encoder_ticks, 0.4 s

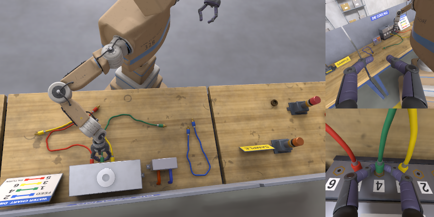R joints 99 110 -112 105 -56 -25 39, 235 -679 66, 29 -35 -89, 76 65 0, 15, tips 0 -16 146, 0 15 146. L joints -3 59 50 135 -71 48 155, 261 253 358, 23 -94 -25, -96 -17 -24, 30, tips 0 24 146, 0 -23 147. Torso joints 557. Base. Camera 430 -712 1426, -6 33 -94, 82 55 14
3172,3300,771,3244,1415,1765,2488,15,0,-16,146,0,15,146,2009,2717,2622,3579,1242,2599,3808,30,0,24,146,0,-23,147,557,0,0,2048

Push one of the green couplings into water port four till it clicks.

3172,3284,770,3216,1425,1774,2479,0,0,9,132,0,-21,125,2009,2717,2620,3579,1243,2598,3809,31,0,24,147,0,-23,147,557,0,0,2048
